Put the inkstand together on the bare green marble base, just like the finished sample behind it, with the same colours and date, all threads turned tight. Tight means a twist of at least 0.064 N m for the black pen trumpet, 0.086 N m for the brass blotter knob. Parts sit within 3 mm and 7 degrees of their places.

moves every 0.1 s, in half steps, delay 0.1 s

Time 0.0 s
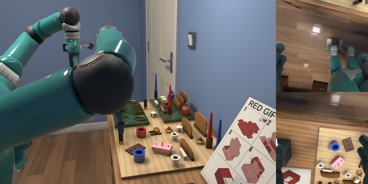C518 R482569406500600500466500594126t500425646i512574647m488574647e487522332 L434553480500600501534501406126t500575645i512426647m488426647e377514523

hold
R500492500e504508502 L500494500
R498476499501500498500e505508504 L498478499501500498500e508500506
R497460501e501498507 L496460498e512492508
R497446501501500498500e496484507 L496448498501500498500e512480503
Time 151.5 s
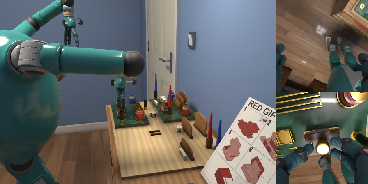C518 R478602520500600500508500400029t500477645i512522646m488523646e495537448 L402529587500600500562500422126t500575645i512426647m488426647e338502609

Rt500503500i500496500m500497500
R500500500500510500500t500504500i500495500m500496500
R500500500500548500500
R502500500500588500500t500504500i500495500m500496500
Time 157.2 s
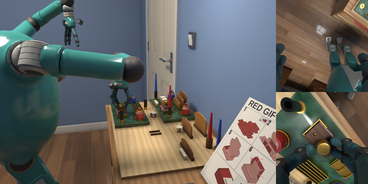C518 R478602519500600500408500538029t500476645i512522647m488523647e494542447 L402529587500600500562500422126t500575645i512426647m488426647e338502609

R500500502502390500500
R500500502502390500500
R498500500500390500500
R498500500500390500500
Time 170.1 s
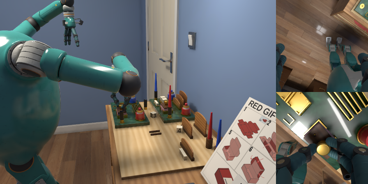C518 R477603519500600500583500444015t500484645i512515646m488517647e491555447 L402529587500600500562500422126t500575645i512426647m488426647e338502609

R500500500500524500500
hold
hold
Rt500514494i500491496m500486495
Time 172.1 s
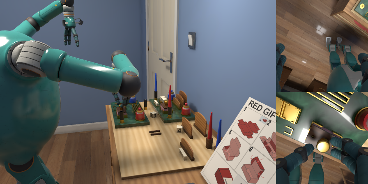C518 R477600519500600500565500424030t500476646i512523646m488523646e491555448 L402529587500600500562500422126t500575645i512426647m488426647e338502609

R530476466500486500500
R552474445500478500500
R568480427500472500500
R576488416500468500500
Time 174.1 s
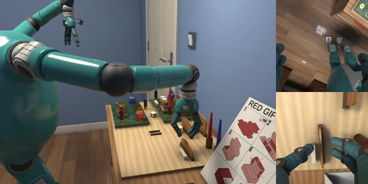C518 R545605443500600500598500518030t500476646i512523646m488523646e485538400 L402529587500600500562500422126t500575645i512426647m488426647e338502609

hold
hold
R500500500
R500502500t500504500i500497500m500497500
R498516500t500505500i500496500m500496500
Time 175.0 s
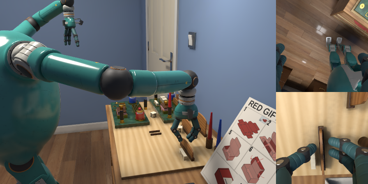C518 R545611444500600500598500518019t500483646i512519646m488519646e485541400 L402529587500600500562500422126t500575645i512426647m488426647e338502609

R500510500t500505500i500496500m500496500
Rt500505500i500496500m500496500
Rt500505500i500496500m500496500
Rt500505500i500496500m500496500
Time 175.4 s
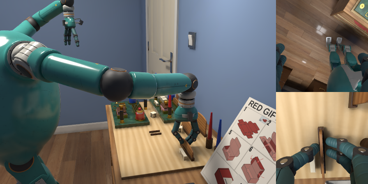C518 R545612444500600500598500518009t500488646i512514646m488514646e485542400 L402529587500600500562500422126t500575645i512426647m488426647e338502609

Rt500505500i500496500m500496500
Rt500505500i500496500m500496500
Rt500500499i500498500m500496500
Rt500504498i500498499m500498499
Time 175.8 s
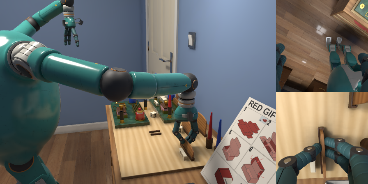C518 R545612444500600500598500518002t500492646i512511647m488511647e485542400 L402529587500600500562500422126t500575645i512426647m488426647e338502609

Rt500508496i500495498m500496498
R500498500t500513494i500493497m500494497
R500492500m500493497
R500486500i500492497m500492497
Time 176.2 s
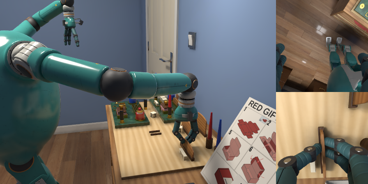C518 R545612444500600500598500518001t500493645i512511646m488511646e485542400 L402529587500600500562500422126t500575645i512426647m488426647e338502609

R502478500
R500472502
R497474506498500500500t500510495
R492476515498500502500
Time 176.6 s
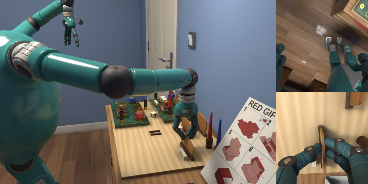C518 R544607444500600500598500518000t500493645i512510646m488511646e485540400 L402529587500600500562500422126t500575645i512426647m488426647e338502609

R481474541499500504500
R468472568497500506500e516494530
R457474590495500509500
R452476601495500509500
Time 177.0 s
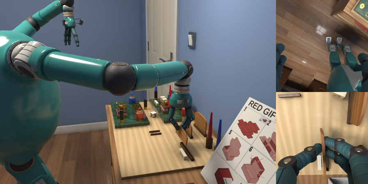C518 R539602455497600498598504518000t500493645i512510646m488511646e487539403 L402529587500600500562500422126t500575645i512426647m488426647e338502609

R449482607495500509500
R449484607495500511500
R449484607497500510500
R449484607497502510500
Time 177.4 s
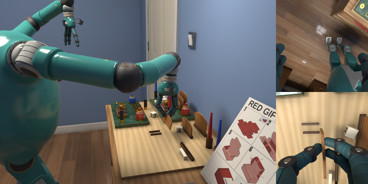C518 R528598478489599495598511517000t500493645i512510646m488511646e492542418 L402529587500600500562500422126t500575645i512426647m488426647e338502609

R449486607495502511500
R449486607495500509500
R448486605495500509500e503486594
R448486605497500508500e498476597
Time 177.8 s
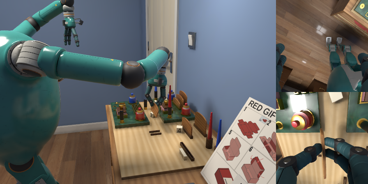C518 R517595502482598492597519516000t500493645i512510646m488511646e494544438 L402529587500600500562501422126t500575645i512426647m488426647e338502609

R451488607497500508500e489486604
R451492607497500508500e479496609
R450508605495500509500e469502611
R452520601497500508500e459500610
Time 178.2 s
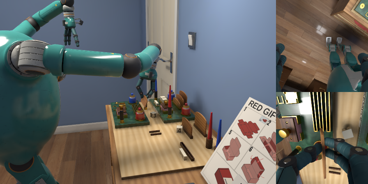C518 R505593525475596489595526515000t500493645i512511646m488511646e492541460 L402529587499600500562500422126t500575645i512426647m488426647e338502609

R456536588497502508500e452506601
R465544573499502506500
R480542547
R491526525500500500500
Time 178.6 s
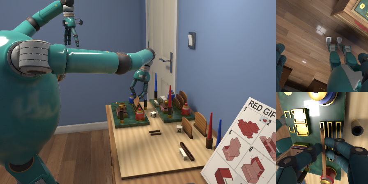C518 R496601543469594486594532514000t500493645i512511646m488511646e481542483 L402530587499600500562500422126t500575645i512426647m488426647e338502609

R499514508
R500506500
hold
hold
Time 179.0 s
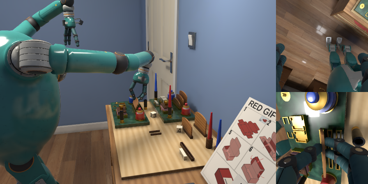C518 R496603545470594486594532514000t500493645i512511646m488511646e478543488 L402529587500600500562500422126t500575645i512426647m488426647e338502609

R499502488496498499500t500509496i500491496m500491496
R495506478491498495500
R496508482494498497500
R499506494
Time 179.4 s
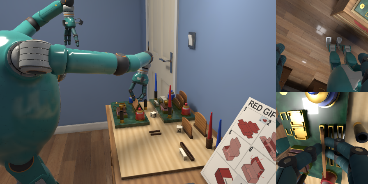C518 R495604542472594482594531514000t500493645i512510646m488510646e479544486 L402529587500600500562500422126t500575645i512426647m488426647e338502609

R502502502
R502502502500500498500
R498500500503500488500
R492500499503498477500
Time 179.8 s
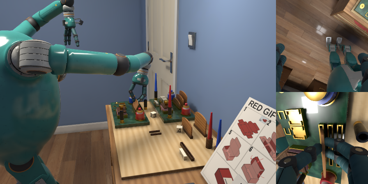C518 R496605542473595482595529514000t500493645i512510646m488510646e479544485 L402529587500600500562500422126t500575645i512426647m488426647e338502609

R486500498505496471500
R484502498506498469500
R484504498506498467500
R486504498506498469500
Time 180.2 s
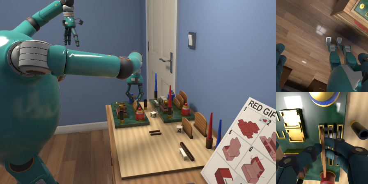C518 R493605542496599486598507516000t500493645i512510646m488510646e484546477 L402529587500600500562500422126t500575645i512426647m488426647e338502609

R490500499504498481500
R496500500
hold
hold
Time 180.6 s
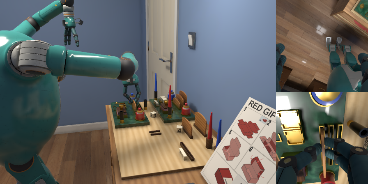C518 R492605542508599488598494518000t500493645i512510646m488510646e485546474 L402529587500600500562500422126t500575645i512426647m488426647e338502609

R500500504500500504500
R501498506502500504500
R500500502506500503500
R502504498510500503500
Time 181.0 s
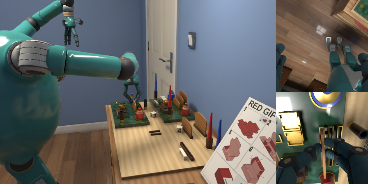C518 R492605542506599489598496518000t500493645i512510646m488510646e485547475 L402529587500600500562500422126t500575645i512426647m488426647e338502609

R501508496510500503500e509502477
R500508496506500501500e508502483
R500506498504500501500e504504487
R500508498
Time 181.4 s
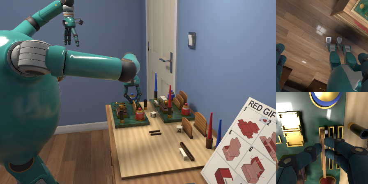C518 R492607541504600495598496517000t500493645i512510646m488510646e487547470 L402529587500600500562500422126t500575645i512426647m488426647e338502609

R500502500502500500500
hold
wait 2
Rt500504498i500496498m500496498
Rt500501500i500499500m500499500
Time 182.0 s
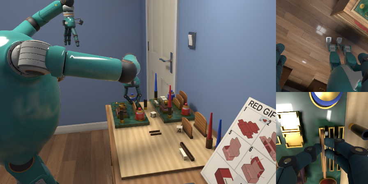C518 R492608541504600496598496517000t500493645i512510646m488510646e487548469 L402529587500600500562500422126t500575645i512426647m488426647e338502609

Rt500499500i500502500m500501500
Rt500497500i500503500m500503500
Rt500496500i500504500m500504500
Rt500489500i500508500m500508500
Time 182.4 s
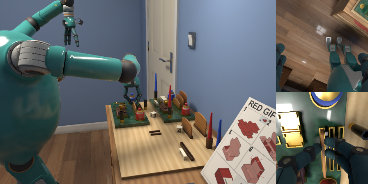C518 R492608541504600496598496517004t500491646i512512646m488512646e487548469 L402529587500600500562500422126t500575645i512426647m488426647e338502609

Rt500485500i500512500m500512500
Ri500509500m500509500
hold
hold
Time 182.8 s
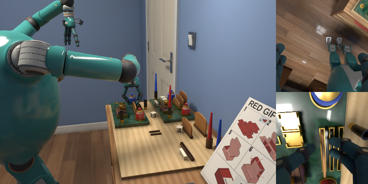C518 R492608541504600496598496517027t500478646i512522646m488522646e487548469 L402529587500600500562500422126t500575645i512426647m488426647e338502609

Ri500501500m500501500
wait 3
R500494500
R502486500
R502482500500498500500
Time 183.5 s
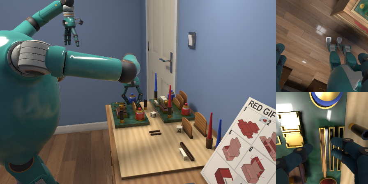C518 R492607541504600496598496517032t500475646i512524646m488524646e487548469 L402529587500600500562500422126t500575645i512426647m488426647e338502609

R504480501500490500500
R513478506500472502500
R526474511502450502500
R536478514502430502500
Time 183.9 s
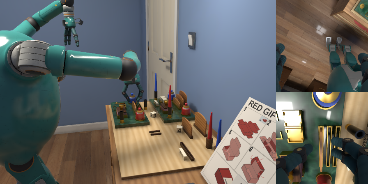C518 R494603542504600497596497527032t500475646i512524646m488524646e488545470 L402529587500600500562500422126t500575645i512426647m488426647e338502609

R542482517500416502500
R543488519500410504500
R543492519500410504500
R540498517500414502500
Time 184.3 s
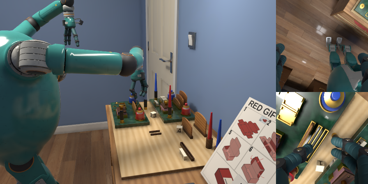C518 R502599546502600500565499576032t500475646i512524646m488524646e487541473 L402529587500600500562500422126t500575645i512426647m488426647e338502609

R536506516498420502500
R528514513498438500500
R517518508500464500500
R509514505500482500500
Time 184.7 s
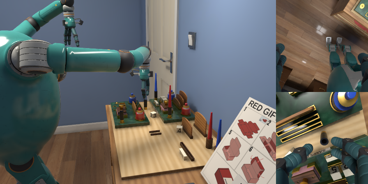C518 R510600549500600499514501599032t500475646i512524646m488524646e484540479 L402529587500600500562500422126t500575645i512426647m488426647e338502609

hold
hold
hold
R496508497
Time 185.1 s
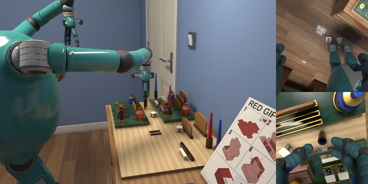C518 R511602549500600499506501600032t500475646i512524646m488524646e483540481 L402529587500600500562500422126t500575645i512426647m488426647e338502609

R493512495
R494510497e505500491
Re503494496
hold
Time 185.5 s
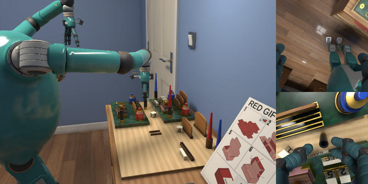C518 R510603549500600499506501600032t500475646i512524646m488524646e484541479 L402529587500600500562500422126t500575645i512426647m488426647e338502609

hold
R502510500t500504500i500496500m500496500
R502520500t500512500i500488500m500488500
R500526500
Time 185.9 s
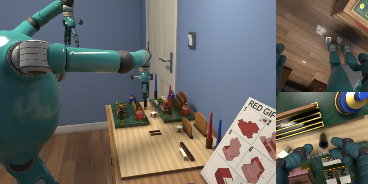C518 R510604549500600500506500600031t500476646i512524646m488524646e484541479 L402529587500600500562500422126t500575645i512426647m488426647e338502609

R500526500502500500500t500503499i500498499m500498499
R498518500t500512495i500491497m500491497
R500508500t500503499i500498499m500498499
Rt500512496i500491498m500491498
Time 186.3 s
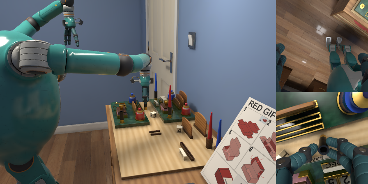C518 R510609549500600500506500600013t500485645i512515646m488515646e484543479 L402529587500600500562500422126t500575645i512426647m488426647e338502609

Rt500519491i500485494m500484494
Rt500525486i500480491m500480491
Rt500523488i500481492
Rt500521489i500483493m500482492
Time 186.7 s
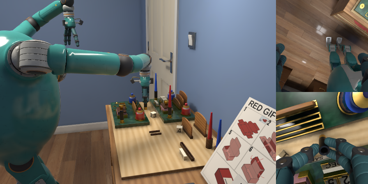C518 R510609549500600500506500600007t500489644i512512645m488513646e483543479 L402529587500600500562500422126t500575645i512426647m488426647e338502609

Rt500520490i500485494
Rt500518491i500486494m500483493
R500494500
R500486500t500517491i500487494m500484493
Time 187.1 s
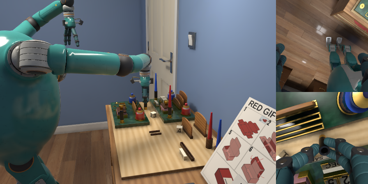C518 R510609549500600500506500600006t500489644i512511645m488513646e483544479 L402529587500600500562500422126t500575645i512426647m488426647e338502609

R496476502500494500500t500517492i500487495
R492468503500484500500
R483454506500462500500
R471446510500438500500
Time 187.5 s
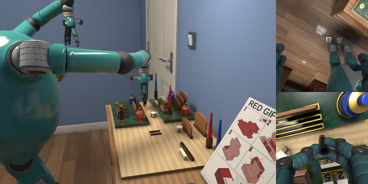C518 R508603549500600500496500600007t500489644i512511646m488513646e484541479 L402529587500600500562500422126t500575645i512426647m488426647e338502609

R462454515500422500500t500516492i500488495m500485494
R458466515500414500500
R456474516500412502500t500515493i500489495m500486494
R458476517500412502500e495482509
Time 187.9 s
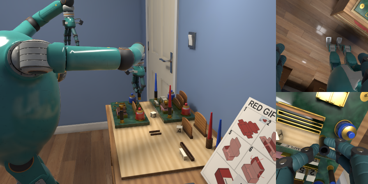C518 R500594552500600501441499580007t500488644i512511646m488513646e485537479 L402529587500600500562500422126t500575645i512426647m488426647e338502609

R458480517500412502500e494482513
R458484515500410502500e494488513
R458492515500410502500e492494515
R458498517500410502500e490498515
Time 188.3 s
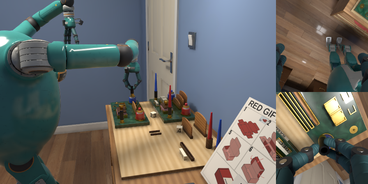C518 R491590556498600500403498526007t500488644i512511646m488513646e484534482 L402529587500600500562500422126t500575645i512426647m488426647e338502609

R458506517500410502500e486500518
R458512515500412502500
R458512517500412500500
R456518518500410500500
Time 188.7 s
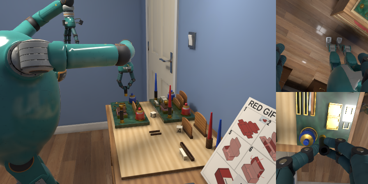C518 R481591560497600499409497460007t500488644i512511646m488513646e481534486 L402529587500600500562500422126t500575645i512426647m488426647e338502609

R458518517500410502500
R458518515500410502500
R461520513500418500500
R465524512500430498500
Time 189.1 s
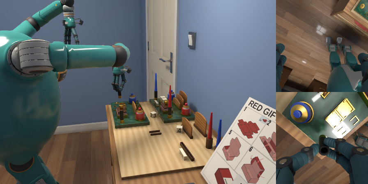C518 R472596563498600497454496411007t500488644i512511646m488513646e477536491 L402529587500600500562500422126t500575645i512426647m488426647e338502609

R477524509498452500500
R489520505498474500500e493502509
R496512500e498498502
R500504500
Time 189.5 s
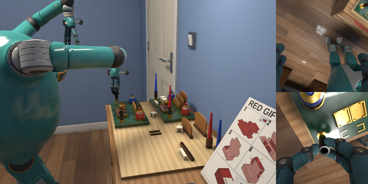C518 R468600565500600495483495402007t500488644i512511646m488513646e474538494 L402529587500600500562500422126t500575645i512426647m488426647e338502609

hold
hold
R500504500500500502500
R500508500
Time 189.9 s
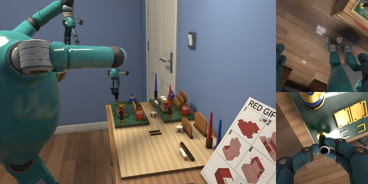C518 R468601565500600495483495402007t500488644i512511646m488513646e474538494 L402529587500600500562500422126t500575645i512426647m488426647e338502609

R500510500500500502500
R500510500
R500510500
R500510500
